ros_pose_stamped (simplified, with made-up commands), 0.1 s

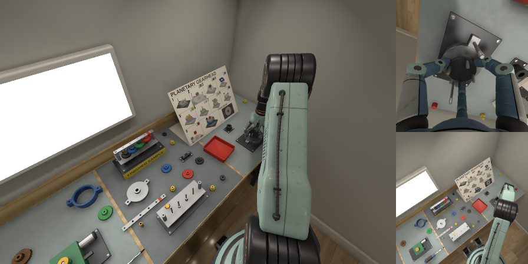R 284 -501 48, 1 -2 -100, 100 -10 1, 51, tips 0 -34 146, 29 17 146, -29 17 146. Base. Head -43 46. Camera 32 154 715, 50 -48 -72, -69 -73 0
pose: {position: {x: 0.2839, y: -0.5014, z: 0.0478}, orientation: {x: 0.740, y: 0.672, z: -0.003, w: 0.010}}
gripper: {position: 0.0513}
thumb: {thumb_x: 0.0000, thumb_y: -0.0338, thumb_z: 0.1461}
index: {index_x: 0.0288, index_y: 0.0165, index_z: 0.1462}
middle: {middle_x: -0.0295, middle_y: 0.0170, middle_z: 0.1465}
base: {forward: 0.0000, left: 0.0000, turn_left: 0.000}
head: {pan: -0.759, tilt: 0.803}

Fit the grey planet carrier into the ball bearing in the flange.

pose: {position: {x: 0.2839, y: -0.5014, z: 0.0458}, orientation: {x: 0.740, y: 0.672, z: -0.004, w: 0.010}}
gripper: {position: 0.0369}
thumb: {thumb_x: 0.0000, thumb_y: -0.0169, thumb_z: 0.1405}
index: {index_x: 0.0087, index_y: 0.0052, index_z: 0.1376}
middle: {middle_x: -0.0083, middle_y: 0.0042, middle_z: 0.1375}
base: {forward: -0.0002, left: -0.0001, turn_left: 0.000}
head: {pan: -0.757, tilt: 0.803}
